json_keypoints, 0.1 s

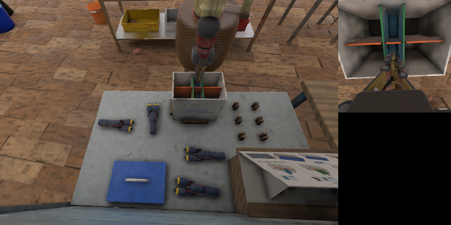R 397 49 201, 0 -1 -100, 29 -96 1, 0. Base. Camera 951 101 821, -44 -18 -88, -32 95 -4
{"arm": {"points": [396.7, 50.0, 321.3, 394.0, 58.7, 201.2, 399.8, 39.5, 201.3]}, "base": [0.0, 0.0, 0.000]}

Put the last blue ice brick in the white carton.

{"arm": {"points": [400.0, 51.9, 320.8, 397.3, 60.6, 200.7, 403.0, 41.2, 200.9]}}
